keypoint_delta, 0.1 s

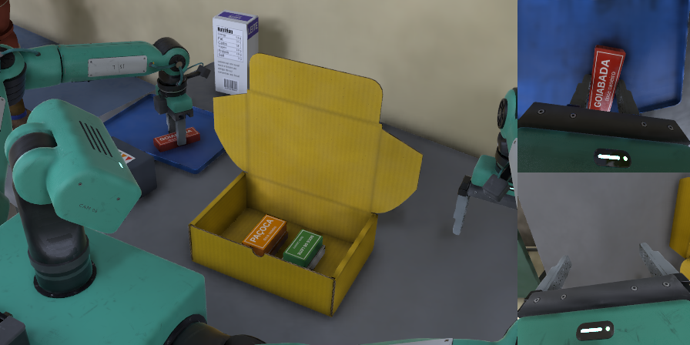R 360 622 722, 0 100 0, -87 0 49, 110. L -198 813 1323, 0 100 0, 51 0 -86, 39. Base. Camera 838, 0 57 82, 100 0 0

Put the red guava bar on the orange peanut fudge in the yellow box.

R500500500 L500498500497500504503500497 B500500500
